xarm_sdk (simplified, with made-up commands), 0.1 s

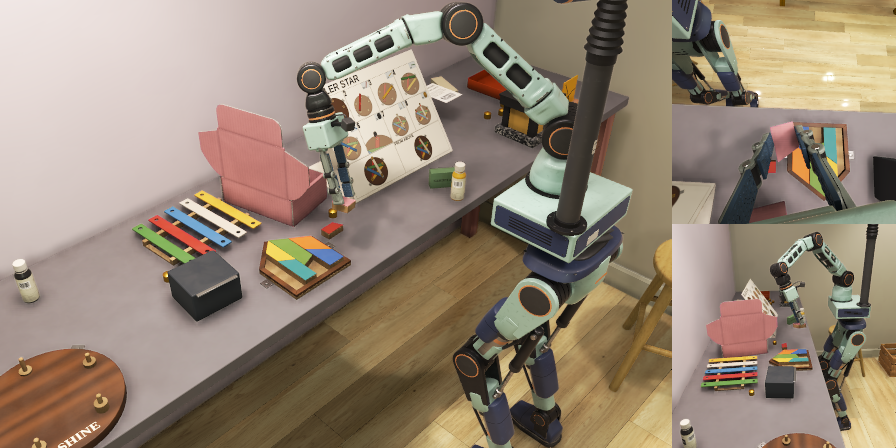R 354 424 187, -37 3 -93, -27 95 14, 39. Base. Camera -663 1407 1124, 59 -55 -59, -70 -72 -2
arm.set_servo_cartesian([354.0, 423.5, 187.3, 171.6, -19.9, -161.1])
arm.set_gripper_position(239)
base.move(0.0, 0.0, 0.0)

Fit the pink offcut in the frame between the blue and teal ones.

arm.set_servo_cartesian([352.5, 474.7, 173.2, 170.0, -19.6, -169.6])
arm.set_gripper_position(1)
base.move(0.0, 0.1, 0.0)
